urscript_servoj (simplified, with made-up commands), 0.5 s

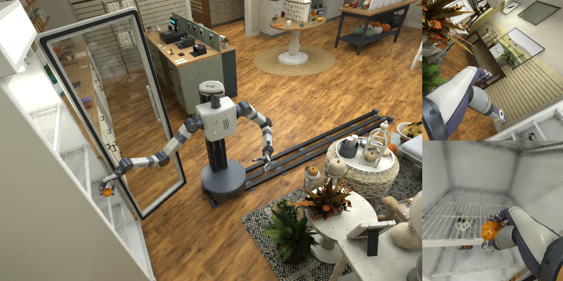R joints 11 54 55 77 0 -73 56, 321 -901 347, 41 -36 -84, -31 -92 24, 59, tips 17 17 128, 24 88 128, 1 92 128, -19 80 123, -33 92 108. L joints -12 42 -17 115 -13 16 140, 460 138 241, 20 -97 14, -98 -21 -5, 96, tips 15 12 123, 21 -106 124, 4 -106 125, -13 -107 122, -28 -104 102. Torso joints 501. Base. Camera 1516 -471 1524, -74 20 -64, 35 93 -12
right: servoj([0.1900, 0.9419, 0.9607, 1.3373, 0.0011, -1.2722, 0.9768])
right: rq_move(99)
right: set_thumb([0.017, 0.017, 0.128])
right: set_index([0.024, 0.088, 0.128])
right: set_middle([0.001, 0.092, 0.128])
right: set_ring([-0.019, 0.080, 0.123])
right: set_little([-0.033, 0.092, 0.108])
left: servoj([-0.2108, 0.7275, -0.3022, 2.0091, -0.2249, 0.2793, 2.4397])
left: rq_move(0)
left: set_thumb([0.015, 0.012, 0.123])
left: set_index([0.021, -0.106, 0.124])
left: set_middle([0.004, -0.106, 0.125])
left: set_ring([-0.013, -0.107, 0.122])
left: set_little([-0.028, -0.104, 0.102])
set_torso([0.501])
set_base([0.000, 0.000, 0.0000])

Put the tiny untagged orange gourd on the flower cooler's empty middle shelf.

right: servoj([0.4566, 1.1221, 0.6850, 0.7853, -0.0047, -0.9098, 1.0435])
right: rq_move(139)
right: set_thumb([0.017, 0.035, 0.126])
right: set_index([0.023, 0.080, 0.129])
right: set_middle([0.002, 0.086, 0.129])
right: set_ring([-0.019, 0.078, 0.124])
right: set_little([-0.032, 0.094, 0.108])
